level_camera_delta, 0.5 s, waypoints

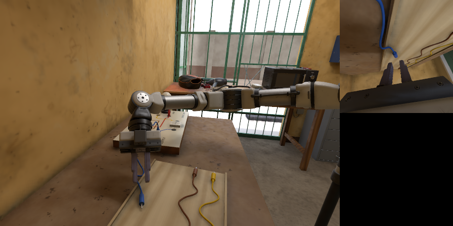R -64 301 386, 12 67 -74, 99 0 15, 19. Base. Camera 360, 1 31 95, 100 -3 0

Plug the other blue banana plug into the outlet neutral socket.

R502532481500500500500 B500500500
